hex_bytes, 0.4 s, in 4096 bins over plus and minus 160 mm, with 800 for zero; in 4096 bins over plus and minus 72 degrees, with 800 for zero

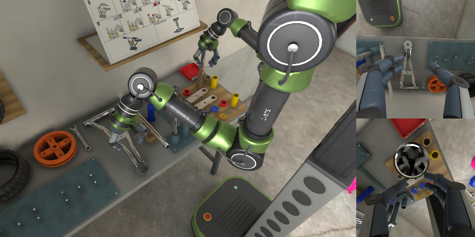R 160 764 983, 2 100 0, 98 -2 19, 36, tips 0 -27 145, 12 26 146, -12 26 146. L -133 695 474, 0 100 -1, -81 0 -59, 48, tips 0 33 145, 12 -32 146, -12 -32 146. Base. Camera 960, 3 77 64, 100 -4 0

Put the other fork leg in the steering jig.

8378097EF7F67F8800B7F8008008008008008008008008008008008008008008009D0800800800800800800800800800800800800
